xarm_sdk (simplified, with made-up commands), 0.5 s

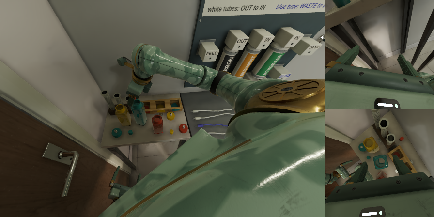R 452 -170 1038, 33 22 -92, 57 -82 1, 73. L 285 34 726, 68 -62 -39, -73 -52 -46, 110. Base. Head -39 54. Camera 102 -46 1428, 46 -37 -81, -63 -78 0
right.set_servo_cartesian([451.6, -169.7, 1037.5, 179.6, -23.5, 34.9])
right.set_gripper_position(564)
left.set_servo_cartesian([285.5, 33.7, 725.9, -130.7, -53.1, -97.5])
left.set_gripper_position(850)
base.move(0.0, 0.0, 0.0)
head.move(-39.1, 54.1)

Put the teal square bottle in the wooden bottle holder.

right.set_servo_cartesian([453.5, -166.3, 1027.5, 179.6, -23.6, 35.2])
left.set_servo_cartesian([285.3, 33.7, 725.9, -130.7, -53.1, -97.6])
base.move(0.3, 0.1, 0.0)
